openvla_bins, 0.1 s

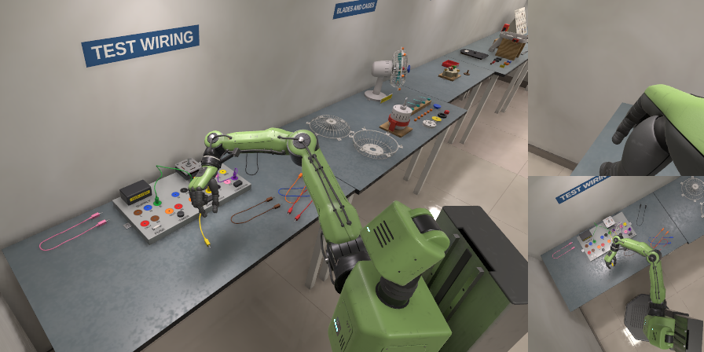R -167 107 1082, 19 97 13, -61 23 -76, 14, tips 15 26 124, 15 68 125, 7 44 74, -10 40 66. Base. Camera 957, 9 -79 -61

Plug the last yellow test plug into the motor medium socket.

128 128 128 128 128 128 38 128 128 128 128 128 128 128 128 128 128 128 128 150 128 120
